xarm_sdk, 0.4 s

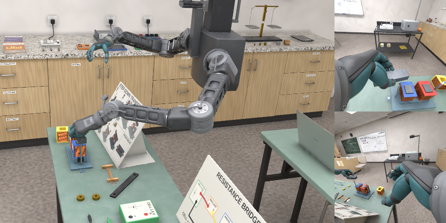R 542 -304 347, 6 72 -69, 95 17 25, 69, tips 15 5 124, 21 88 126, 4 89 125, -12 89 122. L 665 263 196, 19 -55 -81, -94 -33 0, 24, tips 14 -26 124, 24 -64 125, 7 -65 125, -10 -43 55. Base. Camera 690 1808 1024, -23 -88 -42, -97 22 8
right.set_servo_cartesian([542.1, -303.9, 347.0, 159.9, -42.6, 114.0])
right.set_gripper_position(608)
right.move_thumb(14.8, 5.0, 124.2)
right.move_index(20.8, 88.5, 125.8)
right.move_middle(3.7, 88.7, 125.5)
right.move_ring(-12.1, 88.8, 121.8)
left.set_servo_cartesian([665.2, 263.2, 196.2, 179.8, -35.6, -70.5])
left.set_gripper_position(210)
left.move_thumb(13.5, -26.1, 124.0)
left.move_index(24.4, -64.3, 125.0)
left.move_middle(6.7, -65.4, 125.0)
left.move_ring(-10.5, -43.0, 55.3)
base.move(0.0, 0.0, 0.0)

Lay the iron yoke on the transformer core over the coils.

right.set_servo_cartesian([542.6, -303.9, 347.3, 159.9, -42.6, 114.0])
right.set_gripper_position(607)
right.move_thumb(14.8, 4.9, 124.2)
right.move_index(20.8, 88.3, 125.8)
left.set_servo_cartesian([668.0, 174.2, 209.4, 180.4, -35.8, -77.6])
left.set_gripper_position(79)
left.move_thumb(20.5, -62.2, 109.0)
left.move_index(21.4, -46.2, 118.1)
left.move_middle(5.4, -47.4, 116.9)
left.move_ring(-10.5, -43.0, 55.2)
base.move(0.0, 0.1, 0.0)
